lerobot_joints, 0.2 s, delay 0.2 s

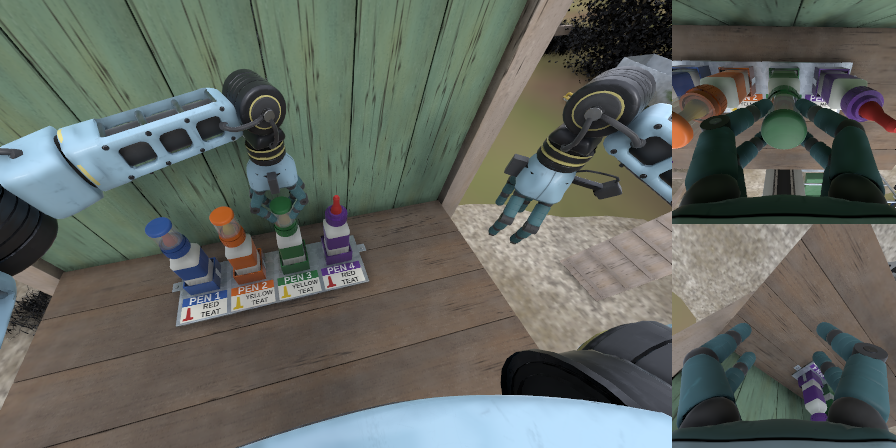R joints -33 79 48 123 -90 107 69, 345 -411 239, 0 1 -100, -73 68 0, 67, tips 19 -42 131, 19 42 131, -19 42 131, -19 -42 131. L joints 95 15 -91 82 -85 91 -22, 487 7 221, 0 0 -100, 1 -100 0, 21, tips 19 19 130, 19 -19 130, -19 -20 130, -19 20 130. Torso joints 700. Base. Camera 125 -20 613, 60 -14 -79, -24 -97 0
{"right_j1.pos": -32.7, "right_j2.pos": 78.7, "right_j3.pos": 47.8, "right_j4.pos": 122.8, "right_j5.pos": -90.1, "right_j6.pos": 107.1, "right_j7.pos": 68.6, "right_grip.pos": 60, "right_thumb_x.pos": 18.6, "right_thumb_y.pos": -41.8, "right_thumb_z.pos": 131.0, "right_index_x.pos": 18.6, "right_index_y.pos": 41.8, "right_index_z.pos": 131.1, "right_middle_x.pos": -18.6, "right_middle_y.pos": 41.8, "right_middle_z.pos": 131.1, "right_ring_x.pos": -18.6, "right_ring_y.pos": -41.9, "right_ring_z.pos": 131.0, "left_j1.pos": 95.3, "left_j2.pos": 14.7, "left_j3.pos": -90.9, "left_j4.pos": 81.9, "left_j5.pos": -85.1, "left_j6.pos": 91.0, "left_j7.pos": -22.4, "left_grip.pos": 19, "left_thumb_x.pos": 19.3, "left_thumb_y.pos": 18.5, "left_thumb_z.pos": 129.8, "left_index_x.pos": 18.6, "left_index_y.pos": -19.1, "left_index_z.pos": 129.8, "left_middle_x.pos": -18.6, "left_middle_y.pos": -19.7, "left_middle_z.pos": 129.6, "left_ring_x.pos": -18.6, "left_ring_y.pos": 19.9, "left_ring_z.pos": 129.8, "t1.pos": 700.1, "forward.pos": 0.0, "left.pos": 0.0, "turn_left.pos": 0.0}

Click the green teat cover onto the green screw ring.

{"right_j1.pos": -32.7, "right_j2.pos": 78.3, "right_j3.pos": 48.0, "right_j4.pos": 123.1, "right_j5.pos": -90.2, "right_j6.pos": 107.3, "right_j7.pos": 68.7, "right_grip.pos": 61, "right_thumb_x.pos": 18.6, "right_thumb_y.pos": -42.5, "right_thumb_z.pos": 131.1, "right_index_x.pos": 18.6, "right_index_y.pos": 42.2, "right_index_z.pos": 131.1, "right_middle_x.pos": -18.6, "right_middle_y.pos": 42.2, "right_middle_z.pos": 131.1, "right_ring_x.pos": -18.6, "right_ring_y.pos": -42.2, "right_ring_z.pos": 131.0, "left_j1.pos": 95.4, "left_j2.pos": 14.8, "left_j3.pos": -90.8, "left_j4.pos": 82.1, "left_j5.pos": -85.2, "left_j6.pos": 91.0, "left_j7.pos": -22.2, "left_grip.pos": 22, "left_thumb_x.pos": 19.3, "left_thumb_y.pos": 20.9, "left_thumb_z.pos": 130.0, "left_index_x.pos": 18.6, "left_index_y.pos": -21.5, "left_index_z.pos": 130.1, "left_middle_x.pos": -18.6, "left_middle_y.pos": -22.0, "left_middle_z.pos": 130.0, "left_ring_x.pos": -18.6, "left_ring_y.pos": 22.3, "left_ring_z.pos": 130.1, "t1.pos": 700.8, "forward.pos": -0.2, "left.pos": 0.0, "turn_left.pos": 0.0}
